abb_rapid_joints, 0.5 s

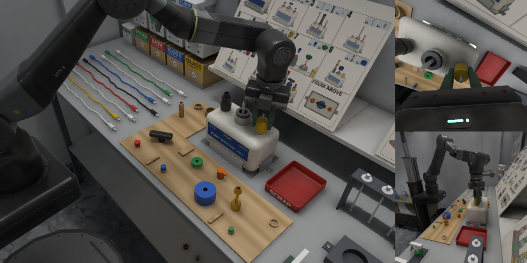R joints 31 58 47 0 75 124, 604 -403 933, 0 0 -100, 42 -91 0, 32. Torso joints 451. Base. Camera -50 -762 1510, 56 52 -65, 69 -73 1
MoveAbsJ [31.1,58.0,47.4,0.3,74.6,124.0], vmax, fine, tool0;
g_MoveTo 32.3;
Set_torso [450.9];
Set_base [0.0,0.0,0.0];

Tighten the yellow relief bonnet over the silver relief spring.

MoveAbsJ [31.1,58.1,47.2,0.3,74.8,124.6], vmax, fine, tool0;
g_MoveTo 46.9;
